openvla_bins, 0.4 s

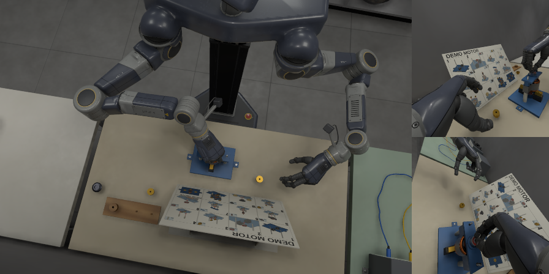R 28 56 1013, 0 29 96, 65 73 -22, 0, tips 15 44 121, 23 56 125, 6 55 124, -10 40 64, -21 39 58. L 293 120 1000, -62 16 77, 48 -70 53, 72, tips 15 -3 125, 23 -90 125, 6 -90 126, -10 -41 66, -21 -39 60. Base. Camera 2010, -1 -27 -96

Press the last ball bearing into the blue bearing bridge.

128 129 132 128 128 128 33 128 122 130 129 130 128 128 129 129 128 128 129 128 128 130 128 128 128 128 128 128 192 128 128 128 128 128 128 128 128 128 128 128 128 128 128 128 128 128 128
